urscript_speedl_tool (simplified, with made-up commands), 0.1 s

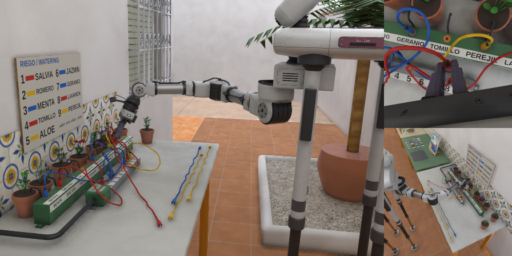R -326 430 1639, -43 89 -12, -27 0 96, 12. Base. Camera 592, 1 23 97, 100 -2 0

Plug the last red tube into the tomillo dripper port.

speedl(in_tool([0.061, -0.015, 0.093, -0.32, 0.51, 0.41]), a=5)
rq_move(254)
set_base([0.000, 0.000, 0.00])
